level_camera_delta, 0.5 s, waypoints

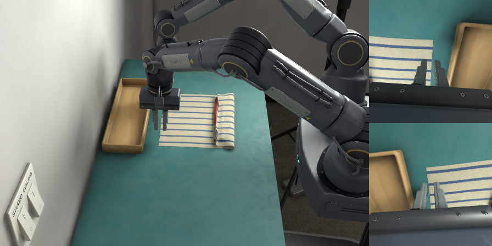R -46 877 1318, 0 100 -1, 100 0 -7, 13. L -58 878 1119, 0 100 0, -100 0 7, 13. Base. Camera 1783, 1 61 79, 100 -1 0

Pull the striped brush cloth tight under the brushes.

R500532500501500499509 L504532500500500500509 B500501500
